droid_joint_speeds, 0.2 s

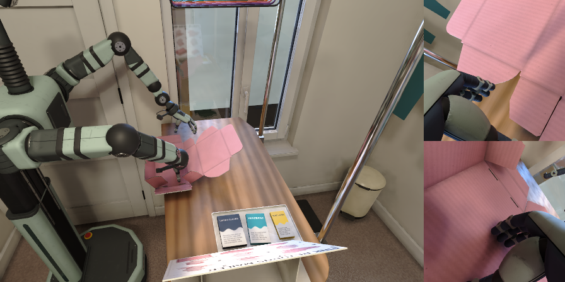R joints 98 10 34 77 -3 -24 -92, 510 -8 874, 2 1 -100, 2 100 1, 68, tips 12 -1 104, 18 80 105, 3 79 105, -10 80 102. L joints 122 9 -4 98 -16 12 -26, 572 215 942, 4 -2 -100, -95 30 -4, 81, tips 13 10 103, 17 -88 105, 3 -89 106, -11 -90 102. Torso joints 809. Base. Camera 491 -814 1661, 17 78 -60, 98 -20 1

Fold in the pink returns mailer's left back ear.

[0.00, 0.00, 0.00, 0.00, 0.00, 0.00, 0.00, 0.09, 0.000, 0.000, 0.000, 0.000, 0.000, 0.000, 0.000, 0.000, 0.000, 0.000, 0.000, 0.000, -0.42, -0.04, 0.09, -0.33, 0.17, 0.09, 0.22, 0.00, 0.000, 0.000, 0.000, 0.000, 0.000, 0.000, 0.000, 0.000, 0.000, 0.000, 0.000, 0.000, 0.000, 0.000, 0.000, 0.00]
